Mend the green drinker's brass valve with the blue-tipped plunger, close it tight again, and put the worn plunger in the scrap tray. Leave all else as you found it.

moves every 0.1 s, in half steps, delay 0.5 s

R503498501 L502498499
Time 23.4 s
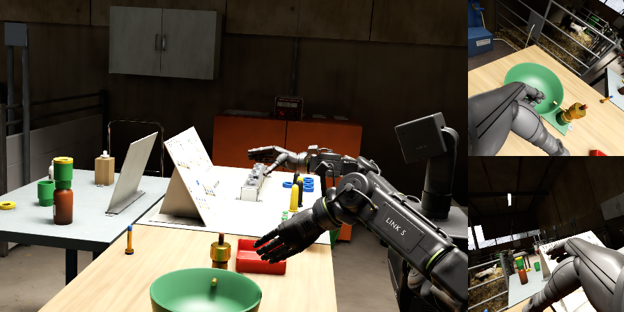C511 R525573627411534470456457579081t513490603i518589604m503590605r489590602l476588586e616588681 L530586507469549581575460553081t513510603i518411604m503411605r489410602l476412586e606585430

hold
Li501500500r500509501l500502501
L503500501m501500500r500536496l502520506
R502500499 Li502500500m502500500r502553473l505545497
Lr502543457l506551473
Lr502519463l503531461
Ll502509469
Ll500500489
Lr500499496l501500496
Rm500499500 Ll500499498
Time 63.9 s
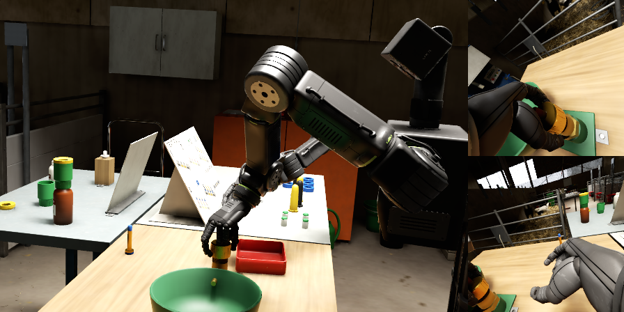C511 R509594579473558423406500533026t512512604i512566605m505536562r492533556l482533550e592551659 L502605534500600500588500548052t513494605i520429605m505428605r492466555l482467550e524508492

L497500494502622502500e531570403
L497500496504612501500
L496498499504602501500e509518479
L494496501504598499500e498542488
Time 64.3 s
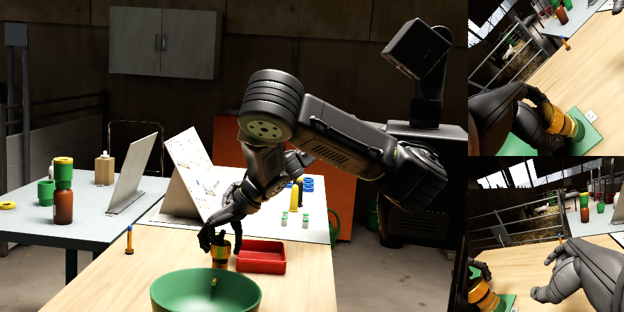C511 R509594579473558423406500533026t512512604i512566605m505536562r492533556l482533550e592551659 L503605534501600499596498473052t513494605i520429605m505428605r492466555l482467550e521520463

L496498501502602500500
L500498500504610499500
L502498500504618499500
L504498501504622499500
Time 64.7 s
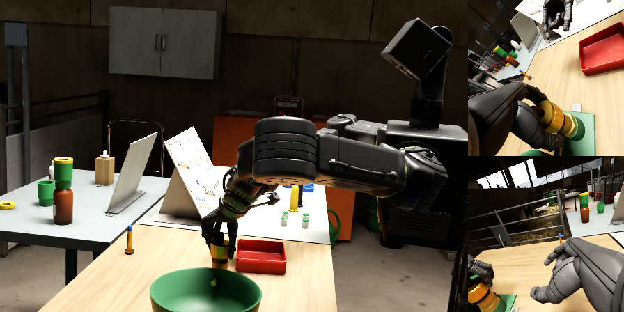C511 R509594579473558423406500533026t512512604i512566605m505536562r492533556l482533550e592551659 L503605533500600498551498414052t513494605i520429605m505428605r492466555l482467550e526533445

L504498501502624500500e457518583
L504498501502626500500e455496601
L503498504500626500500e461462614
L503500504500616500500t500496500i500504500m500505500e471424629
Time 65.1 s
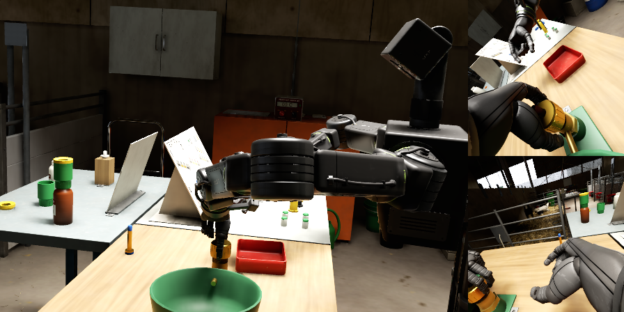C511 R509594579473558423406500533026t512512604i512566605m505536562r492533556l482533550e592551659 L502605533500600499481499402052t513494605i520429605m505428605r492466555l482467550e523543447

L502498502498590502500t500495500e488404619
L499496496498558502500i500505500m500505500e501416593
L499496494498528502500t500496500i500505500m500505500
Lt500501500i500505500m500505500
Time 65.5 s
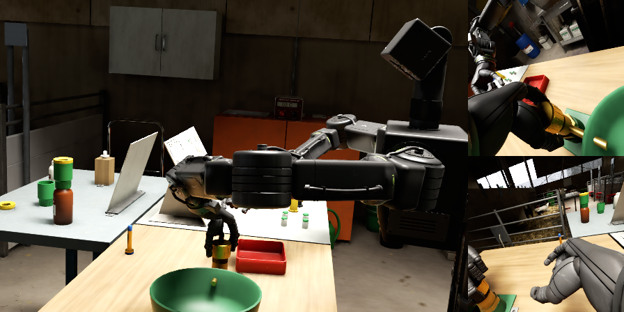C511 R509594579473558423406500534026t512512604i512566605m505536562r492533556l482533550e592551659 L502605533500600501418501443052t513494605i520429605m505428605r492466555l482467550e516544462

Lt500500499i500501500m500501500
L499500496500492502500t501487498i499506499m500506498
L500500498500478500500t502472494i499513497m500513496r500500498l501500498
L500500498500454500500t503462488i498520495m499520493e500522456
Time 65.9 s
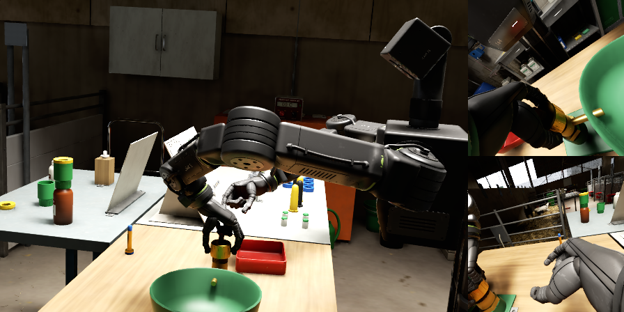C511 R509594579473558423406500533026t512512604i512566605m505536562r492533556l482533550e592551659 L503605534501600501401501489045t513490605i520433606m505433605r492466555l482467550e514532477

L500500498500422500500t503465489i498519495m499519493r500500498e505542417
L500500498500396500500t502474493i498514497m499514495r500500498l501500498e515548391
L500500498500380500500t503472492i498515497m500516495r500500498e527542385
L500500498500374500500t503468490i498517496m500518494r500500498l500500498e536528392
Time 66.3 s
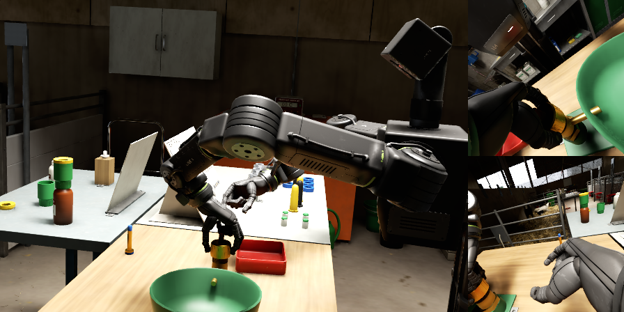C511 R509594579473558423406500533026t512512604i512566605m505536562r492533556l482533550e592551659 L502605534500600500400500491040t513488604i520435605m505435605r492466555l482467550e515529478

L500498498502374500500t504465488i498520495m500520493r499500498l500500498
L500498498502378500500m499520493r499500498
L500500498502388500500r500500498l500500498e532466455
L500500498502396500500r500499498l500499498
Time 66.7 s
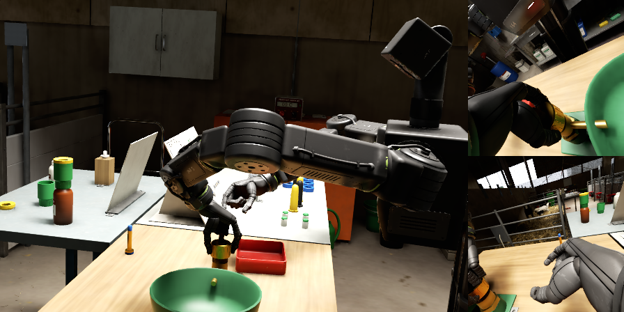C511 R509594579473558423406500533026t512512604i512566605m505536562r492533556l482533550e592551659 L503605534500600500417500445038t512486604i520436605m505435605r492466552l483467547e517536461

L500500498502406500500e517436504
L504500497502414500500e510468501
L504500497500420500500e502522486
L501502496500410500500e493566481
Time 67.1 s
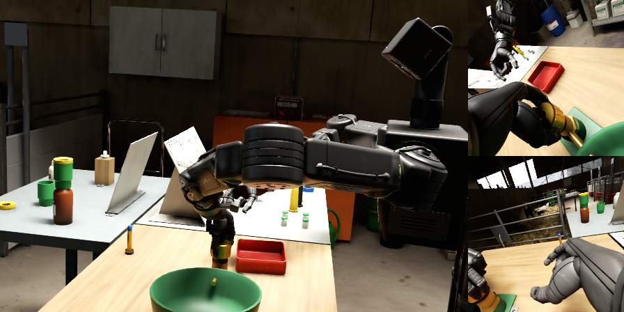C511 R509594579473558423406500533026t512512604i512566605m505536562r492533556l482533550e592551659 L503605534500600499470499405038t513486604i521436605m506435605r492466550l483467545e522535450

L499500496500394502500r500499499l500499499
L499500496500380502500
L499500496500374502500e459508572
L502500498500374502500e457464611
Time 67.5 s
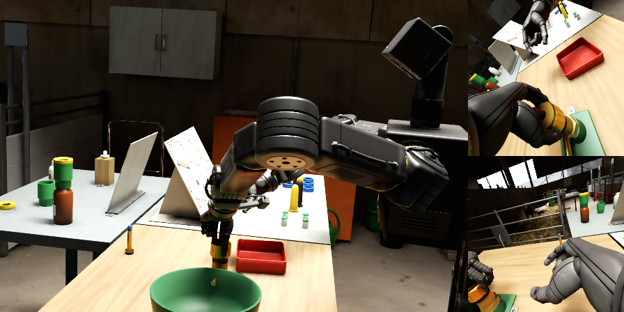C511 R509594579473558423406500533026t512512604i512566605m505536562r492533556l482533550e591551659 L503605534501600499530499404038t513486604i521436605m505435605r492465548l482466543e526526448

L502500498498374502500e465426642
L501500496496374503500e481406660
L501500496496374501500e502404663
L501500496496374501500e515422653
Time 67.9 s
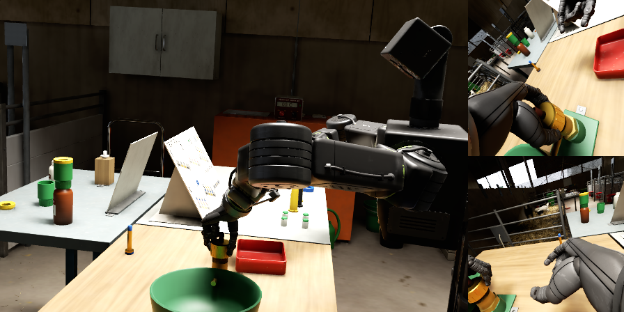C511 R509594579473558423406500534026t512512604i512566605m505536562r492533556l482533550e592551659 L503605534502600500585499447038t513486604i521436605m505435605r492465547l482465543e521536451

L501500496496374501500e528436644
L501500496496374501500e534450631
L501500496498374500500t503466489i497518496m500518495r500499500e533468613
L501500496498392500500t501483497i498509499m500509498e520490576
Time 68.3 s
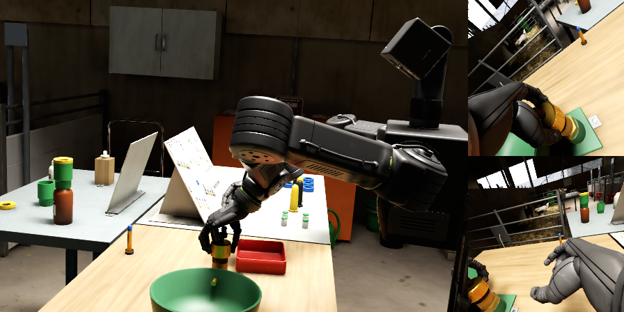C511 R509594579473558423406500533026t512512604i512566605m505536562r492533556l482533550e592551659 L502605534501600501597499522038t513486604i521436605m505435605r492465547l482465543e517521476

L502500498500420500500t499500500i500499500m499500500r500501500
L502502498500452500500t500501500m500499500r500501500
L502502498500476500500t500501500i501498500m500498500
Lt501501500i500498500m500498500
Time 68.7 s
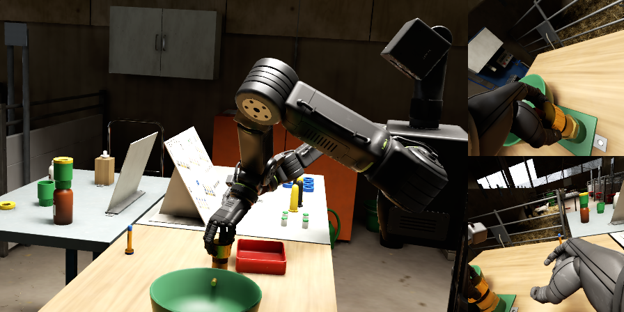C511 R509594579473558423406500533026t512512604i512566605m505536562r492533556l482533550e592551659 L502605534500600500553500585038t513487604i521436605m505436605r492465547l482465543e523511499

Lt501502500i500497500m500497500
Lt500507500i500494500m500493500r500501502l500501503
Lt499505500i499496500m500495500r500501505
L502498498500502500500t499502500m500499500r500501504l500501505
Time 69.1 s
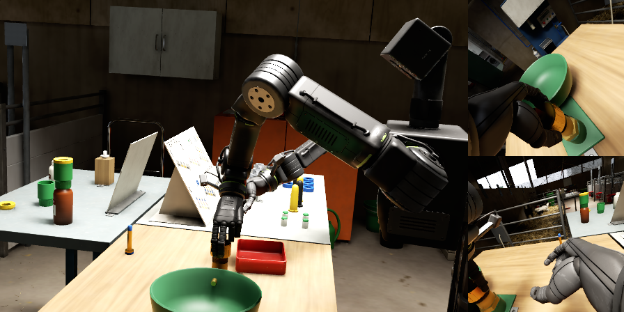C511 R509594579473558423406500533026t512512604i512566605m505536562r492533556l482533550e592551659 L502605534500600500509500600042t513489604i521434605m505434605r492465547l482465542e523512504

L502496498500514500500m500501500l500501503
L502492498500532500500t500499500r500500502
L502494498500566500500l500500501e513474492
L501496496500598500500r500500502l501500501
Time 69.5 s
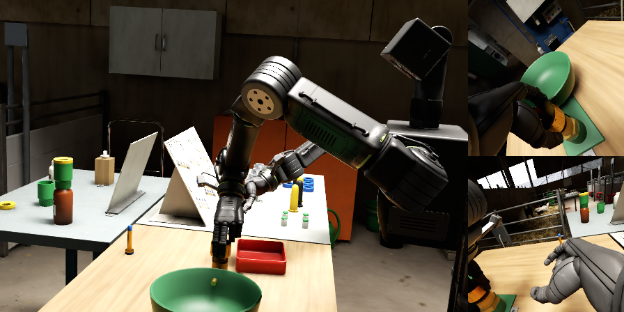C511 R509594579473558423406500533026t512512604i512566605m505536562r492533556l482533550e592551659 L502605534500600500507500600052t513493605i521430605m505428605r492466548l482466544e523512504

L503498495500620500500l501500501e506474457
L504498497500628500500r500500502l500500501e492492424
L502498498502628500500l500500502e487502405
L502500498502628500500e482520381
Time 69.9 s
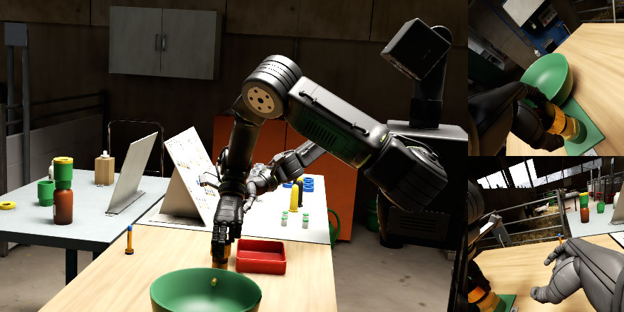C511 R509594579473558423406500533026t512512604i512566605m505536562r492533556l482533550e592551659 L502604534500600500520500598053t513494605i520429605m505428605r492466552l482467548e524510504

L502498500502628502500e478550350
L504498499502628502500e482582325
L502498498502628502500e497602317
L499500494502628502500e516608332
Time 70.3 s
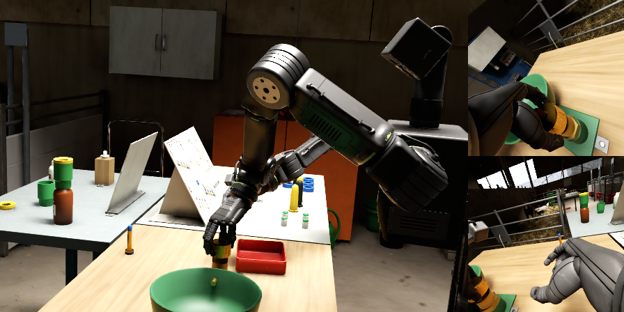C511 R509594579473557423406500533026t512512604i512566605m505536562r492533556l482533550e592551659 L502604534501600499580500560052t513494605i520429605m505428605r492466554l482467549e524507492

L499500494502628502500e527598361
L499500494502626500500e529558405
L497498496504616501500
L494496501506602501500e507518481
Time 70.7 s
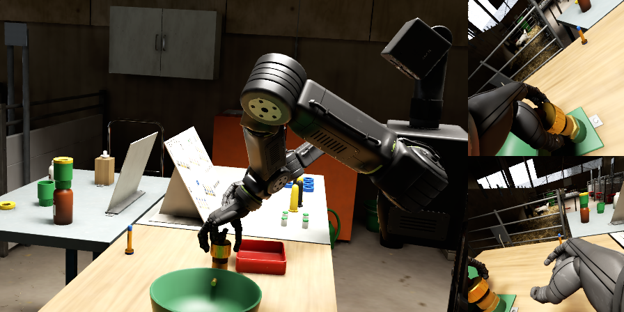C511 R509594579473558423406500533026t512512604i512566605m505536562r492533556l482533550e592551659 L503604534501600499599499483052t513494605i520429605m505428605r492466555l482467550e521518464

L492496501504596501500e496552486
L496498501502602500500e485586494
L500498498504610499500t500497500i500503500m500503500
L504498499504596499500t500495500i500505500m500505500
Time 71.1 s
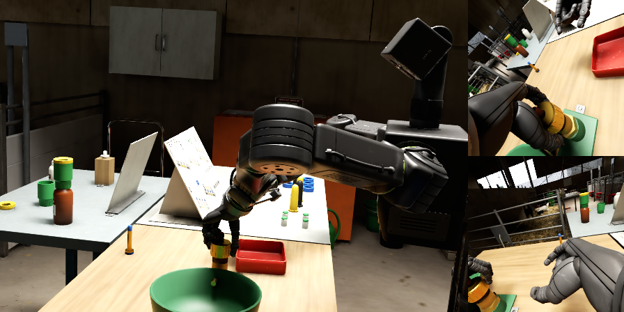C511 R509594579473558423406500533026t512512604i512566605m505536562r492533556l482533550e592551659 L503604533501600498564497423052t513494605i520429605m505428605r492466555l482467550e525530447

L504498501504570499500i500505500m500505500
L504498501502538500500t500495500i500499500m500501500
Lt500496500i500499500m500499500
L502498498500502500500t500496500i500498500
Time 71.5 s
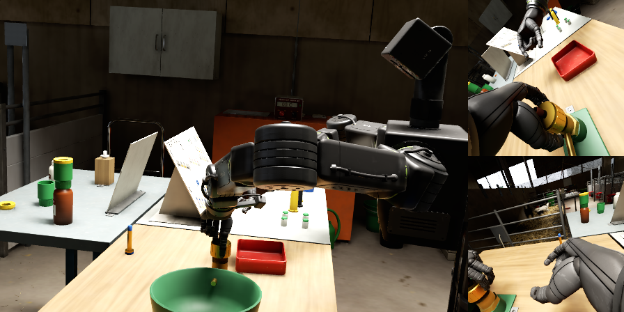C511 R509594579473558423406500533026t512512604i512566605m505536562r492533556l482533550e592551659 L502604533500600498497498400052t513494605i520429605m505428605r492466555l482467550e524541445

L502500498500496500500t500495499i500504500m500504499
L502500500500482500500t501480496i499511499m500512498r500500498l500500498e505486493
L502498500500464500500t503468490i499518497m500518495
L502498500498434502500t504464487i498518496m500519494r500500497l501500498
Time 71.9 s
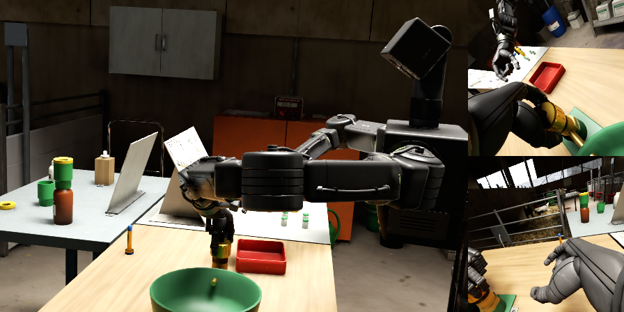C511 R509594579473558423406500533026t512512604i512566605m505536562r492533556l482533550e592551659 L502604534500600500458500409044t513488605i520431605m505432605r492466555l482467550e522545448

L500500498498408502500t504463486i498520496m500521494l501500498
L502500498500394500500r500500498e521468475
L504500499502392498500r500500498l500500498e513498480
L504500499502390498500i497520495m499521493r500500498l500500498
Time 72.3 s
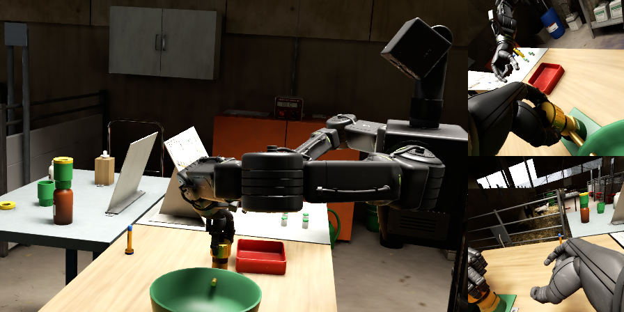C511 R509594579473558423406500533026t512512604i512566605m505536562r492533556l482533550e592551659 L502604534501600500464500407039t512485604i520433605m505433605r492466554l482467549e523543447

L502500500500382500500
L500500500500374502500t507463485r499500498l500500498
L500500500500370502500e459498566
L500500500500370502500e451458602
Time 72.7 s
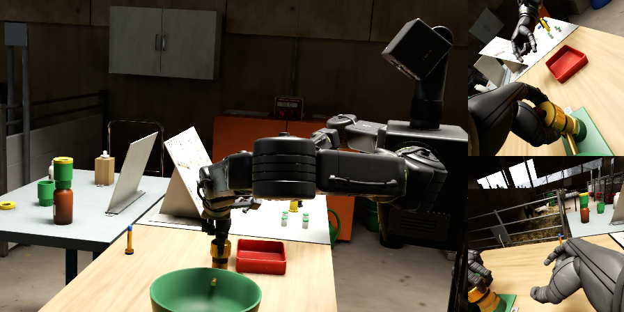C511 R509594579473558423406500533026t512512604i512566605m505536562r492533556l482533550e592551659 L502604533500600499510499401038t513484604i521434605m506433605r492466552l483467547e526538443

L500500500498370500500r500499499l500499499e454418637
L500500500496370501500e472380667
L500500498496370501500e496372680
L499500496494368503500e515392672
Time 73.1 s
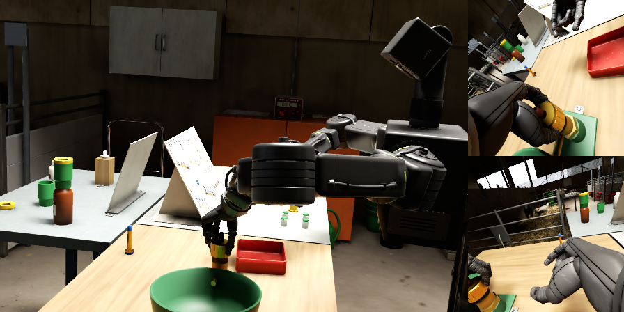C511 R509594579473558423406500533026t512512604i512566605m505536562r492533556l482533550e592551659 L503604534501600499573498432038t512484604i521434605m506434605r492466550l482467545e524541444

L499500496496368501500e525426652
L499500496496368501500m499519494r500499499l500499499e527454627
L499500496498370500500e525474608
L500500498498384500500e522486584
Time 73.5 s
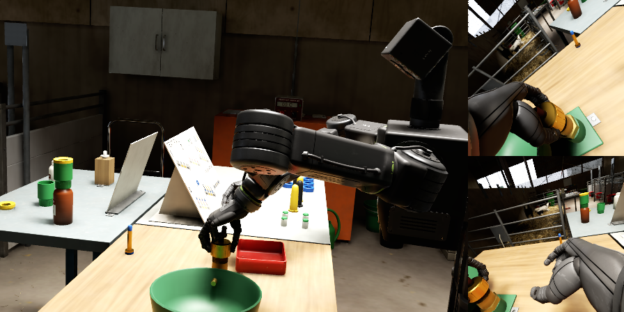C511 R509594579473558423406500533026t512512604i512566605m505536562r492533556l482533550e591551659 L503604534502600502600498505038t513485605i521435605m505434605r492466548l482466544e517529465

L502500498498412498500e514496559
L502498498500444498500
L502496498500472498500e507498519
L501494496
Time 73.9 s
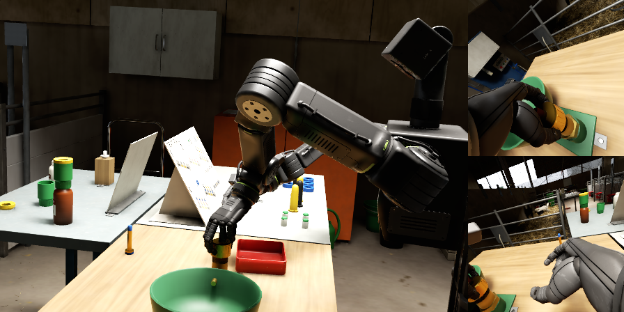C511 R509594580473558423406500534026t512512604i512566605m505536562r492533556l482533550e592551659 L502604534500600501557499582038t514485605i521435605m505435605r492465547l482465543e522512497

L502490498
L502490498
hold
L504496497
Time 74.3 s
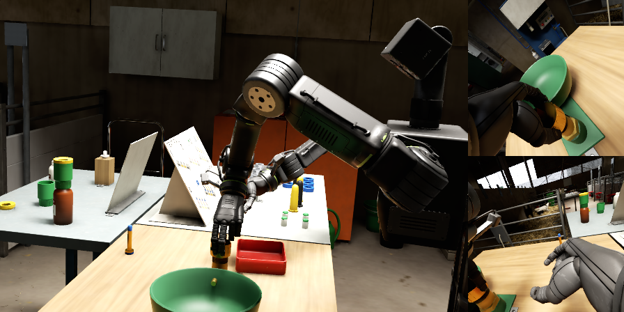C511 R509594579473558423406500533026t512512604i512566605m505536562r492533556l482533550e591551659 L502604534500600501512500599038t514486605i520435605m504435605r492465547l482465543e523511503

Lt502461484i498518496r500499500
hold
hold
hold
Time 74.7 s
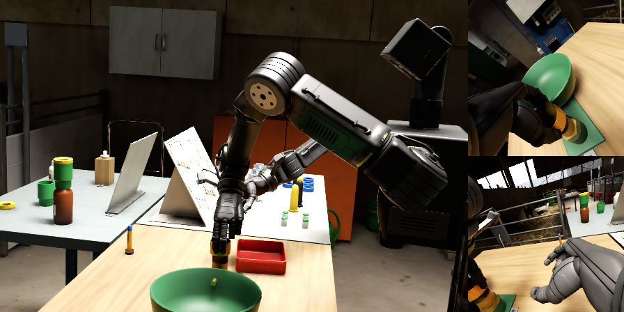C511 R509594579473558423406500533026t512512604i512566605m505536562r492533556l482533550e592551659 L502603534500600500508500600038t514485605i520435605m504435605r492465547l482465543e524510504

L502480498500514500500
L502462498500528500500t502467489i498516497m501516496e524462499
L502448498500540502500t501471491i498514498m501514497e538446499
L504444497500544500500t501474493i498513498m501513497e539446493
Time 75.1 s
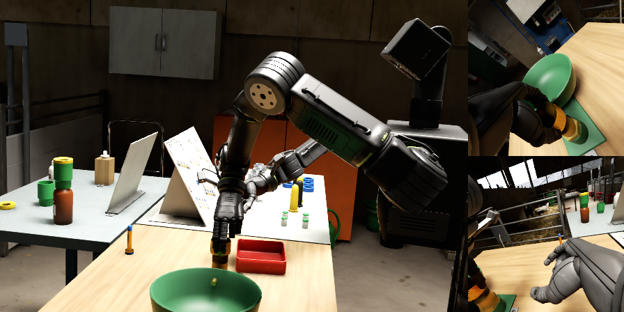C511 R509594579473558423406500533026t512512604i512566605m505536562r492533556l482533550e592551659 L502602534500600500508500600037t514485604i520435605m504435605r492464547l482465543e525510504

L502442498500546500500t501476493i498512498m501512496
L500444498500546500500t501478494i498511498
L497452496500546500500t501479495m501511497
L495458495500546500500i499510498
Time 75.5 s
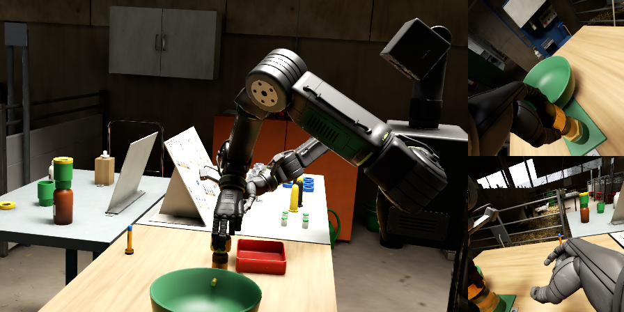C511 R509594579473558423406500533026t512512604i512566605m505536562r492533556l482533550e592551659 L502600534500600500515500599038t513485604i520435605m504435605r492464547l482465543e526507504

L485466494500556500500t501480496e505486449
L475474491500566502500i499509499m500510498
L462484487500580502500
L455492484500590500500e485514405
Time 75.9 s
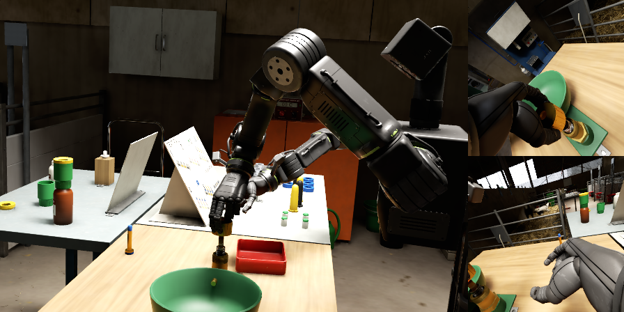C511 R509594579473558423406500533026t512512604i512566605m505536562r492533556l482533550e592551659 L502589534500600500546500589039t512485604i520434605m505434605r492464547l482465543e534497499

L451496482500596500500e469548373
R501500494 L449498483502598500500e457584350
R499502478 L447500481502598502500e463610346
R498504458498500500500 L445500479502598502500t502480496e476622354
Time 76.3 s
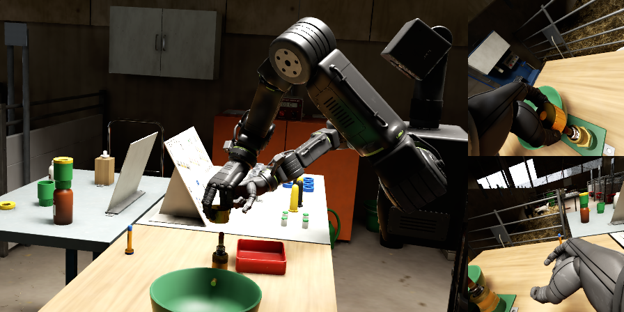C511 R509594579473558423406500533026t512512604i512566605m505536562r492533556l482533550e592551659 L499583533500600500575500567039t512486605i520434605m506434606r492464547l482465543e535494488

R497508434 L445500479502598502500e490618380
R494510414496500501500 L442498478502598502500
R492512400 L445498479502598502500
R494512394496500503500 L445498481503598504500
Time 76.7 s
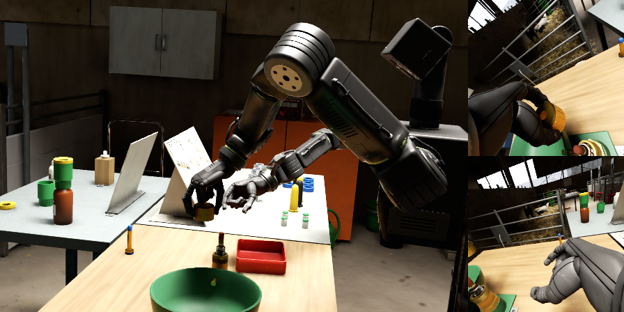C511 R509594579473558423406500534026t512512604i512566605m505536562r492533556l482533550e591551659 L490582531501600500599499513039t512485605i520434605m506434606r492464547l482465543e529506464

R494512398 L445498483503598504500
R496510410496502503500 L445498483504594501500
R496508430e449526450 L454498488504582501500
R499506452 L467498492502564502500
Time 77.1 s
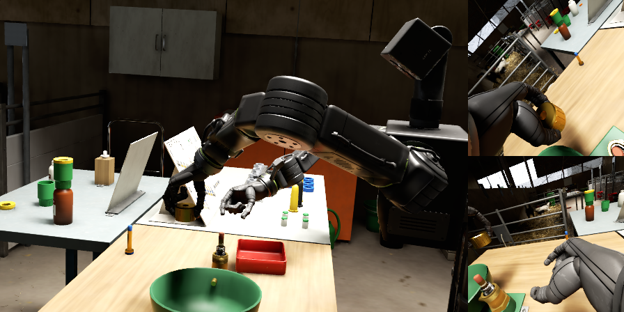C511 R508596567473557422406501533026t512512604i512566605m505536562r492533556l482533550e580556653 L480583527501600499588498453039t512485605i520434605m506434606r492464547l482465543e528523447

R500502474 L483496496502540502500
Lt503481496
L502496500500506502500
L502498502
